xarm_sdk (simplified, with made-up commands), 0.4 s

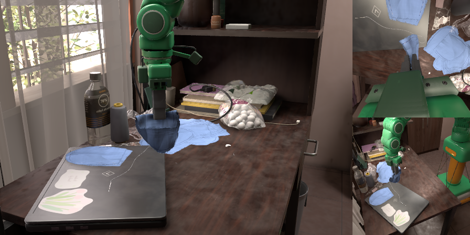R 756 209 132, 0 -1 -100, 55 -83 0, 8. Camera 387 933 382, 39 -87 -31, -91 -41 -1
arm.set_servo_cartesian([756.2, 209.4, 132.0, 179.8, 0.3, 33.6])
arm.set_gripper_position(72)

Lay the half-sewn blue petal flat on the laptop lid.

arm.set_servo_cartesian([765.6, 290.8, 124.3, 180.1, 0.1, 27.5])
arm.set_gripper_position(37)
